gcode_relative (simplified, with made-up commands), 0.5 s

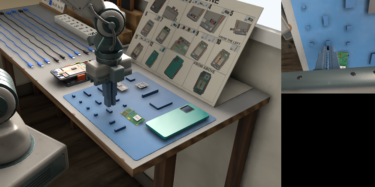R 272 -194 37, 0 -1 -100, 95 -31 1, 4. Camera -329 -668 509, 73 46 -50, 55 -84 3

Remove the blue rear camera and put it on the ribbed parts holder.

G91 G1 X0.4 Y0.7 Z-11.4 A0.0 B0.0 C-0.5 S0.0
